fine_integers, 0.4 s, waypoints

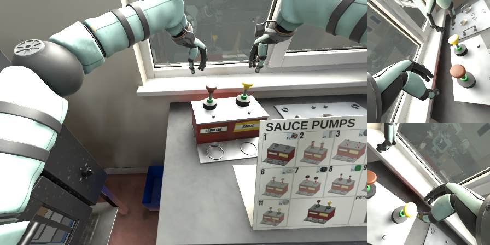R 710 -100 282, 0 1 -100, 97 23 0, 29, tips 13 17 104, 20 58 105, 5 60 105. L 691 95 273, 0 -1 -100, -83 55 0, 27, tips 12 -19 104, 20 -59 105, 6 -59 105. Base. Head 13 31. Camera 190 21 484, 70 19 -68, 22 -97 -5
71018,-9954,28186,-19499,-24533,-35,2899,1291,1749,10412,1979,5805,10482,528,6011,10472,69123,9523,27254,14820,-27621,81,2721,1249,-1942,10434,1977,-5923,10513,557,-5923,10498,0,0,0,2285,5493

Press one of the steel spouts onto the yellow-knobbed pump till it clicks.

72206,-14390,32101,-19181,-24841,52,2371,1192,1959,10425,1994,5891,10504,529,5844,10504,69203,9484,27171,14813,-27610,75,2746,1247,-1927,10435,1981,-5944,10517,506,-5999,10546,14,-2,1,2278,5491
